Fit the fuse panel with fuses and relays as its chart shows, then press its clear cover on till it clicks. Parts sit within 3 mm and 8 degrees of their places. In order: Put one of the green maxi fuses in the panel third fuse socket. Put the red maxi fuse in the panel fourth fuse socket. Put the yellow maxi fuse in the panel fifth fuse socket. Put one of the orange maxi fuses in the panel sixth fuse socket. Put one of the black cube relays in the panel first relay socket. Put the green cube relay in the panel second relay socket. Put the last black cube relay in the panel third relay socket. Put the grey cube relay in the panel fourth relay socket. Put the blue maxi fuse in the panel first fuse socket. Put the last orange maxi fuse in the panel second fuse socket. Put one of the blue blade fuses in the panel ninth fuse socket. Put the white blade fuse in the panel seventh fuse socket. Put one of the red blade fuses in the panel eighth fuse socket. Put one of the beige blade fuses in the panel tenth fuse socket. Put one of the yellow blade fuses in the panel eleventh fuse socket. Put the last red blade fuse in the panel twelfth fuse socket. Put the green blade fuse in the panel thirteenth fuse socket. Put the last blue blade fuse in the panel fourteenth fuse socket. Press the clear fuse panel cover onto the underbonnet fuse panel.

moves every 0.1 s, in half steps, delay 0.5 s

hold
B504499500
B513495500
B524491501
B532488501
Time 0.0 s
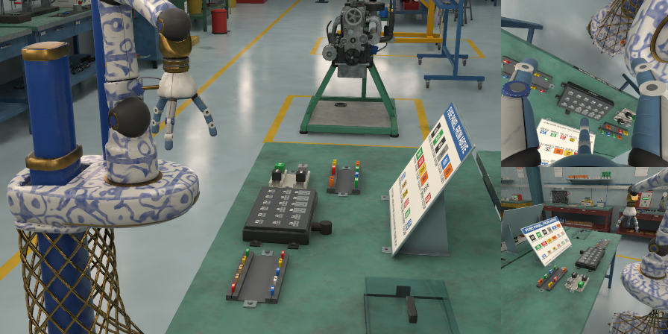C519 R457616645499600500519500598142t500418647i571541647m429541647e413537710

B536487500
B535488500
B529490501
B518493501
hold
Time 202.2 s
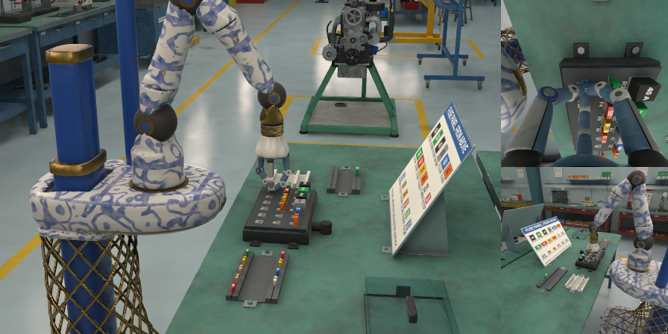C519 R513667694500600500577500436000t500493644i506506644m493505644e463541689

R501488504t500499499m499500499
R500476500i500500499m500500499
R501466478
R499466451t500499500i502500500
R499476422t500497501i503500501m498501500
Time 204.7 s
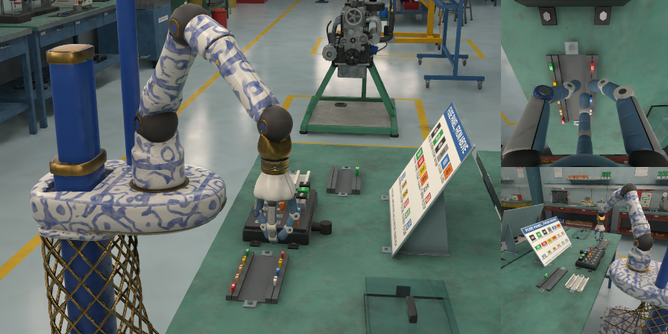C519 R511662598499600501577501436015t500485647i513508647m487508647e467557650

R501516478
R502512492
R500510498
hold
R500502500
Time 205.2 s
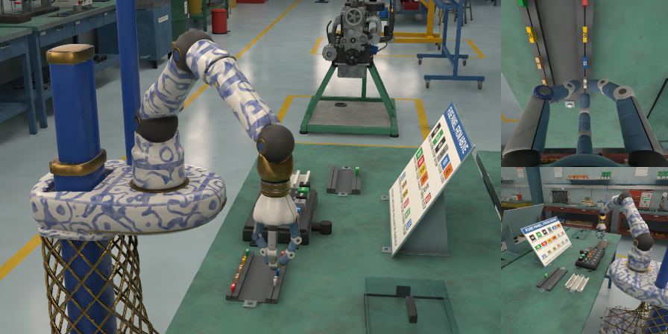C519 R511666577499600501577501436015t500485647i513508647m487508647e469569637

hold
hold
hold
R500510500500496500500
R498520500500492500500
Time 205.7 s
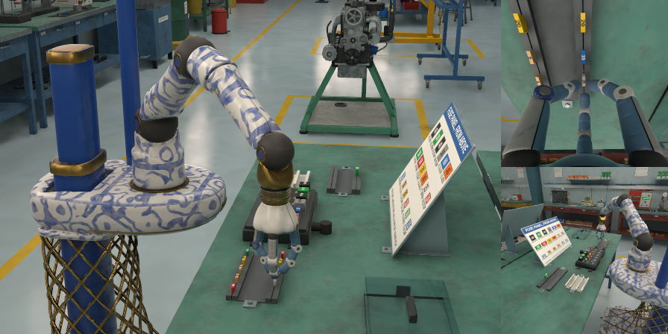C519 R511668576500600500577500436015t500485647i513508647m487508647e470570636

R498522500
R500518500
R500512500
R500508500t500502500i498499500m501499500
R498502498t500503499i496498498m504497498
Rt500501500i499499500m501499500
R500500498
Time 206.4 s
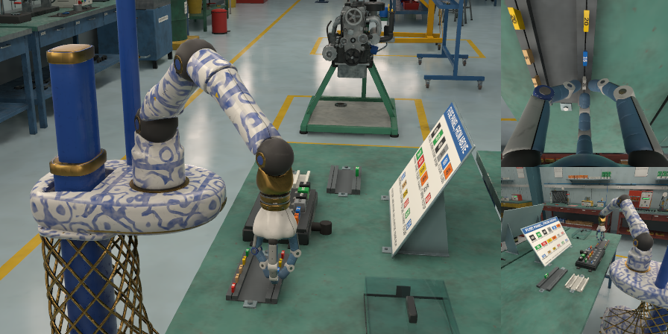C519 R511672576500600500579500438015t500485647i513508647m487508647e470572635

Rt500502501i499500501m501499501
Rt500501499i499499499m502499499
Rt500505498i493496497m507496497
Rt500501500i499500500m501500500
Rt500505499i496498498m505497498
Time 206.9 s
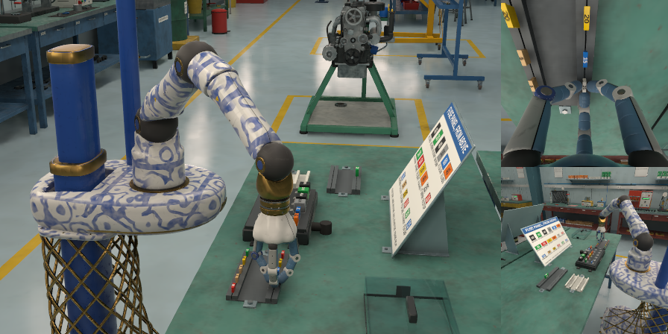C519 R511673576500600500579500438010t500487646i511506646m489507646e470573635

Rt500508496i491495495m509495495
R500498500t500510494i488492492m512493492
R500492500t500509495
R500484502i489493493
R500470510m510494494
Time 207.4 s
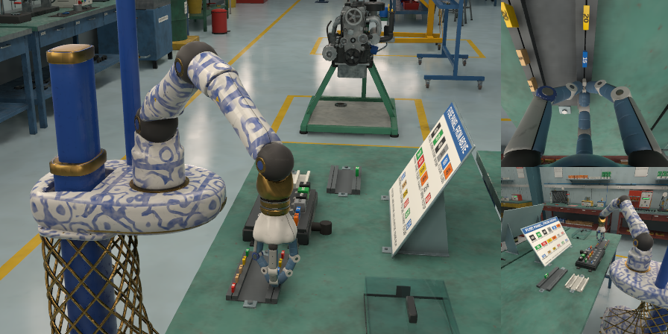C519 R511673575500600500579500438006t500489646i510506646m491505646e470573635

R503460525
R505460550
R506468575
R508474592502502500500
R508480600
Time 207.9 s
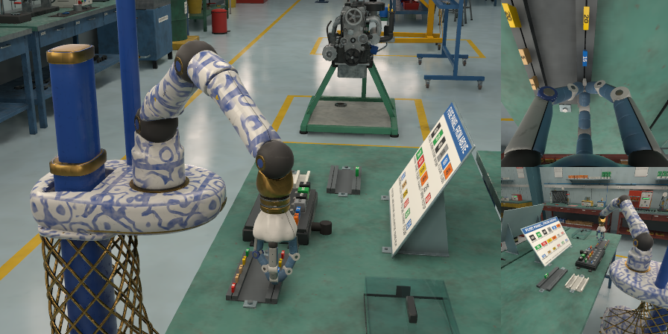C519 R511671576500600500579500438002t500491645i508505645m493504645e470571636

R508484602
R507488604502502500500
R509490605
R509492605e487468550
R509494605e485472548
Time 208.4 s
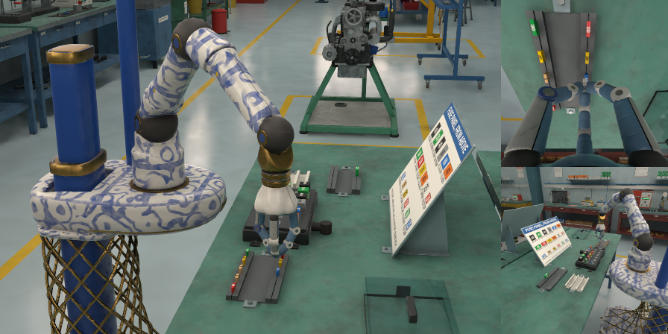C519 R512662594500600499578500438002t500491645i508505645m493504645e468557650

R508494602502502500500
R508496602
R508498600502502500500
R507502586
R506506567
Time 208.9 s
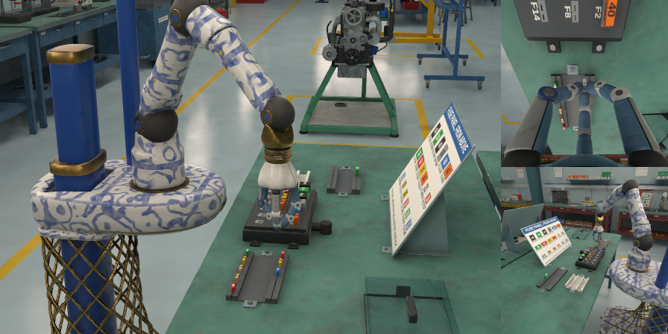C519 R514659621500600499578499437002t500491645i508505645m493504645e464547665

R503512542
R501514523
R502514509
R502510502
hold
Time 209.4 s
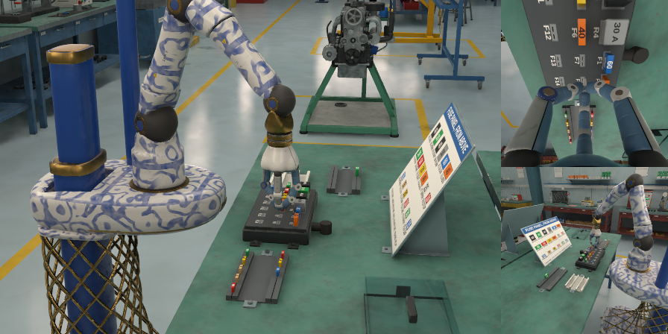C519 R516659646500600499577499436002t500491645i508505645m493504645e462543676

Ri490492493m509495494
R500500500
hold
hold
R500506498
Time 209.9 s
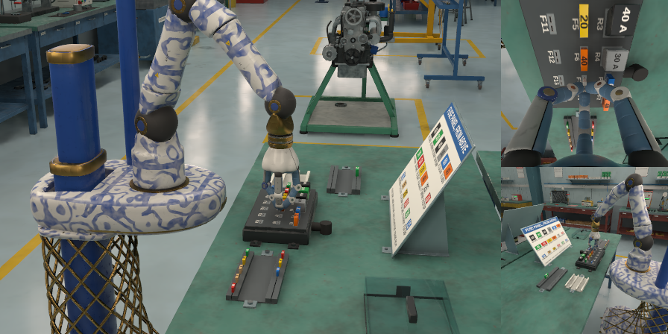C519 R516663651500600500577500436002t500491645i508505645m493504645e464544676

R501512494
R501514494
R501512496500502500500
R500510498
R500506500
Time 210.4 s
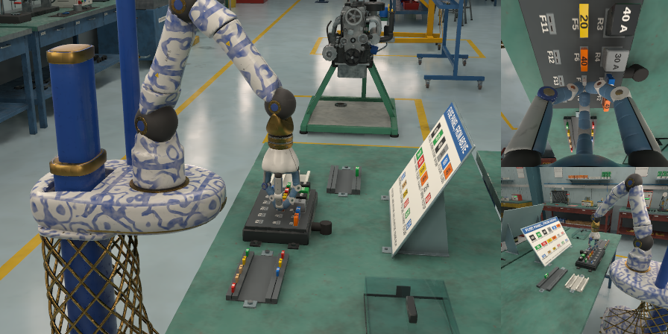C519 R516663651500600500577500436002t500491645i508505645m493504645e464544675

R500506500
hold
hold
R498512502t500512494i487491492m512493493
R497518503t500519488i478486483m521488485
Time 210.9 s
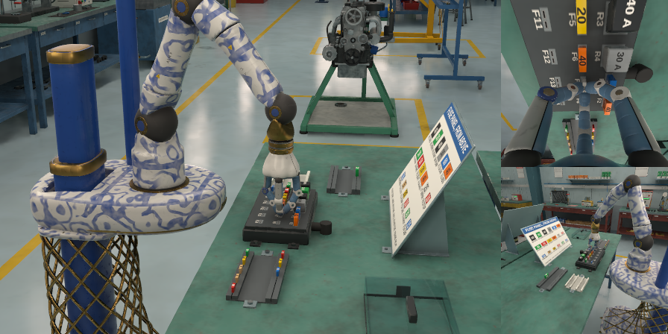C519 R517665650500600500576500435002t500491645i508504645m493504644e466545674

R497524503t500523484i474483478m525485479
R498528502t500522485i474484478m526484477
R498528502t500521487m526484478
Rt500520487
Rm524485481
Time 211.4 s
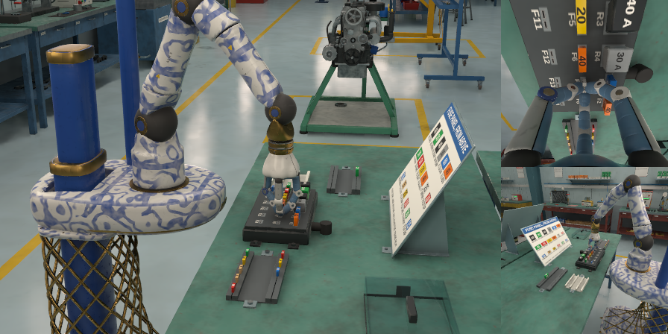C519 R517666650500600500576500435001t500491645i508505644m493504644e466545674

hold
hold
R501524506
R501526506
R501526506
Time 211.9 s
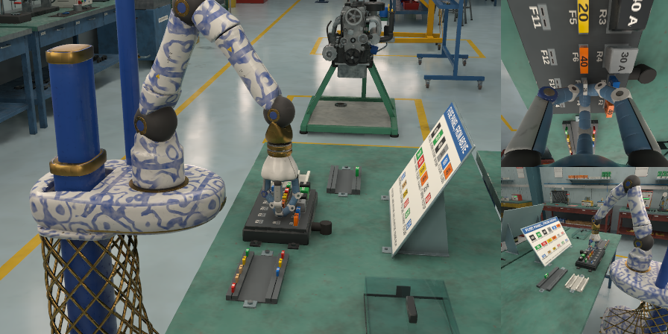C519 R516667650501600500576499435000t500493643i505507643m495504642e466545673

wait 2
R501512504t500516491i481484485m520487485
R500500500t500513493i484486489m517489489
R500496500t500511494i486488491m515491491
R500494500t500511494i487489491m513493492
R500494500t500511495i488490492m511494493
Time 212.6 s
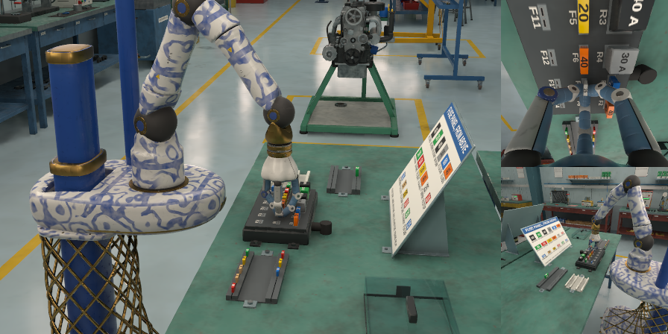C519 R516667650501600500576499435000t500494643i505507643m495504642e467545673

R498494500t500510494i489491492m510495493
Rt500510495i490491493m510495494
Rm509496494
Rt500509495i491492493
Rm509496495
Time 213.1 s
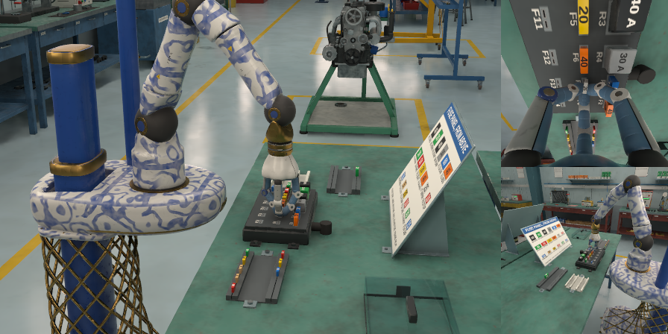C519 R516666650500600500576500435000t500492645i505507644m495502644e466545674

Rm508496495
hold
hold
R499502496505492503500
R499504494511484507500
R502506492512482509500
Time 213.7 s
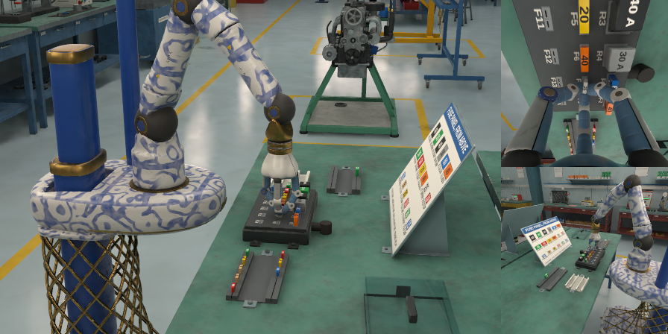C519 R516666650500600500576500435000t500491645i506507644m495503644e465545674

R501506494512482509500
hold
R500502498
hold
R500502500
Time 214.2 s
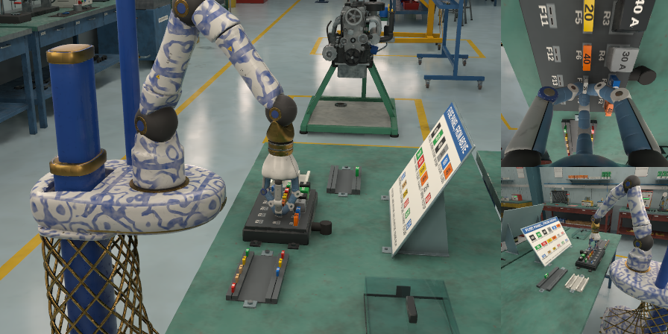C519 R516666649497600505581506441000t500492645i506507644m494503644e467546671

hold
hold
R500504500
R500506502i491492494
R500506502
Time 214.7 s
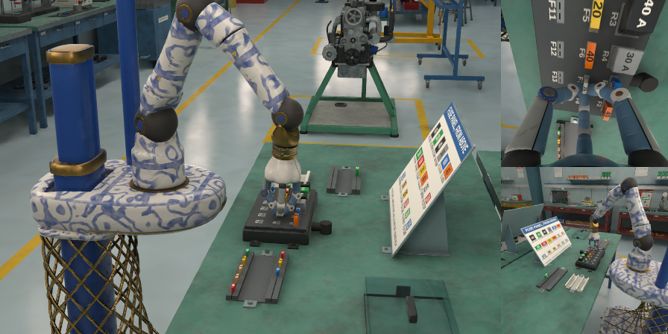C519 R516667649493599509584511447000t500492645i506507644m494503644e468548668

hold
hold
hold
R500506500
hold
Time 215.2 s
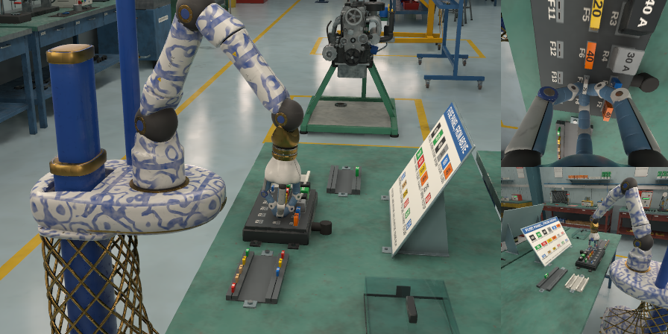C519 R516667649493599509584510447000t500492645i505507644m494503644e469548668

hold
hold
R500502500
R500500500t500506496i494494496m506497496
Rt500502499i498498499m502499499
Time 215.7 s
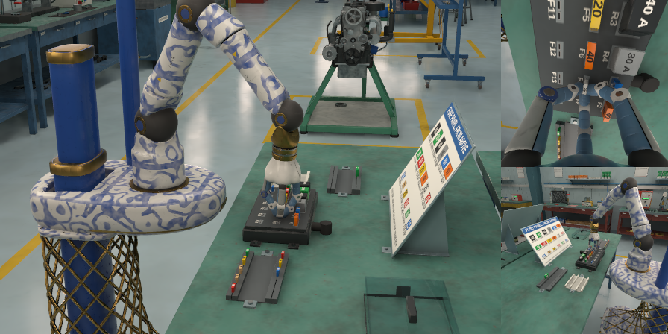C519 R516667649493599509584510447000t500492645i505507644m494503644e469548668

R500498502t500499500i501500500m499500500
Rt500499500i501501500m499501500
R500500500t500499500i501501500m499501500
Rt500499500i501500500m499501500
Rt500499500i501500500
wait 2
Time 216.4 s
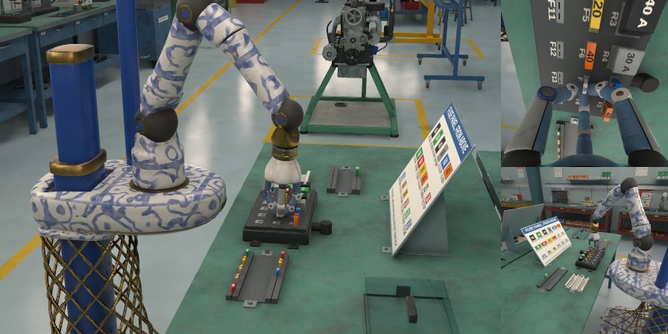C519 R516667649493599509584510447003t500490645i507508644m493504644e468548669

hold
R500498500t500498501i502499501m497502501
Rt500497501i504499502m496502502
Rt500497501i504500502m496502502
R499496504495506497500i503500501m497502501
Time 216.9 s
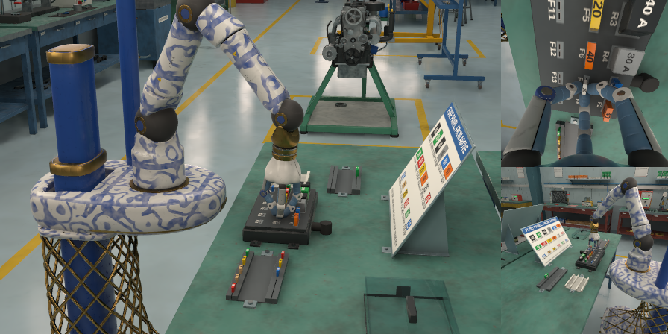C519 R516667649493599509584511447005t500489645i508508644m492504644e469548668

R501492506489514493500t500499500i503501501m497502501
R501490506488518491500t500499500
R501490504490518492500i501500500
R502492502493510494500
hold
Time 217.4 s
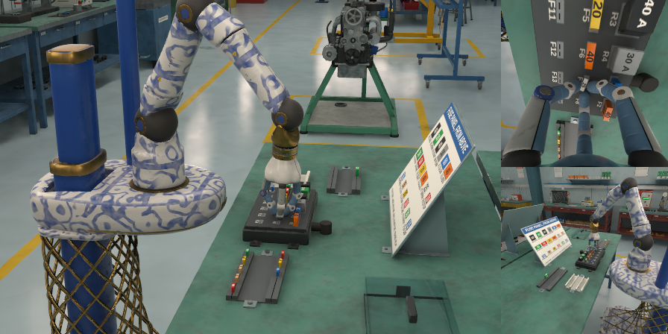C519 R516666649494600508583509445011t500486646i511507646m488506646e468547670

hold
hold
hold
R498498502t500501500i499499500m501499500
Rt500504498i495497497m505497497
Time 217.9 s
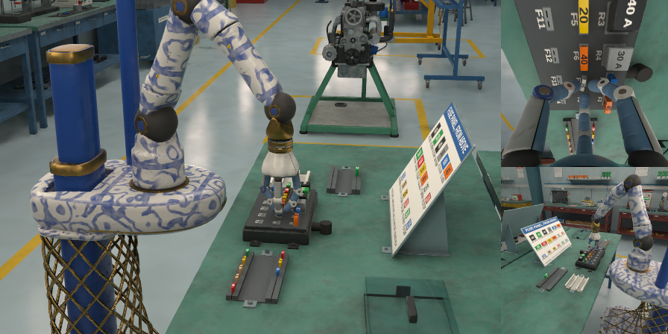C519 R516665650500600500577500436014t500485646i513508646m487508646e465544675

Rt500504500i496498500m504498500
Rt500503501
Rt500502501
Rt500503498i496498498m503498498
Rt500506496i491494495m508495495
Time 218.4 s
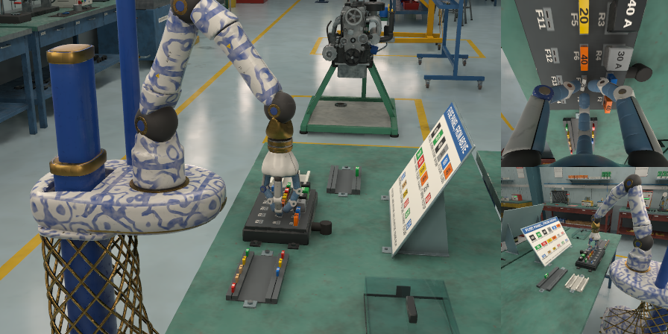C519 R516664650500600500577500436011t500486646i511507646m488507646e465544675

Rt500509495i488492492m512493493
hold
Rt500507497i492494495m507497496
Rt500505498i494495496m505498497
hold
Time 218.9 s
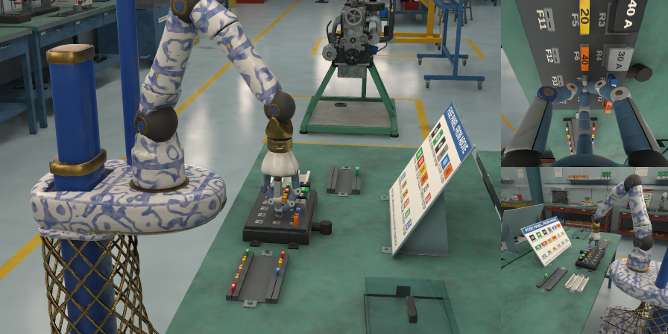C519 R516664650500600500577500436003t500490645i508506646m492504645e465544675

hold
R502496502500496500500
R503496505500490500500
R502502500500492500500
R500508498
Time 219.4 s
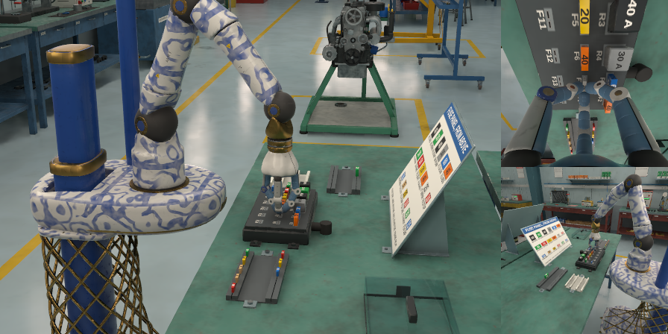C519 R516664650500600500577500436002t500490646i508505645m493504645e465544675

R500508498
R500506500
Rt500506497i493494495m506497497
Rt500507496i492493494m508497496
Rt500508496i491492494m509496495
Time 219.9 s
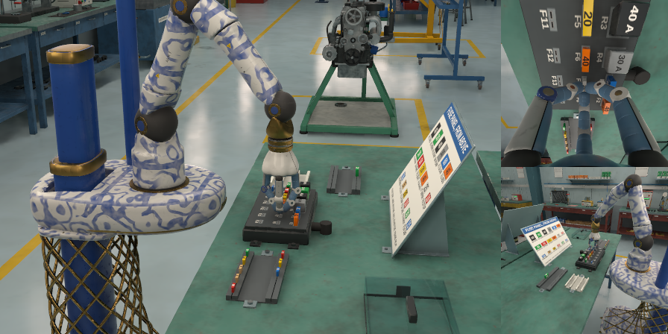C519 R516665650500600500580500440002t500490646i508505645m493504645e465544674

hold
R502504502t500510494i487490491m513493492
R501510504t500518489i478485482m521488484
R499514506t500521486i474482477m526486479
R499520506m526486479
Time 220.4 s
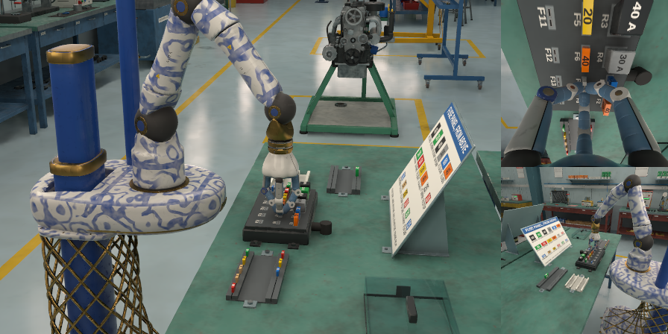C519 R516665650500600500580500440002t500491645i507505645m493504645e465545674

R501524506
R501524506t500520487i475483478m526485478
hold
hold
hold
